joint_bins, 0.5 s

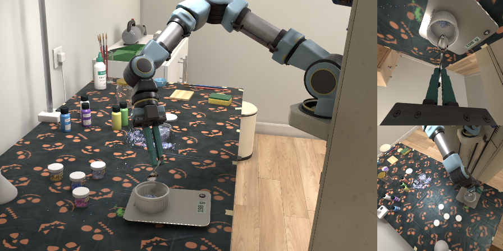R joints 69 63 65 103 -18 46 -84, 678 -222 163, 17 64 -75, -97 25 -1, 7. Torso joints 660. Camera 1222 588 663, -57 -73 -38, -80 60 5

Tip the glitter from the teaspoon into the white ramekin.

150 98 114 136 113 139 128 0 128
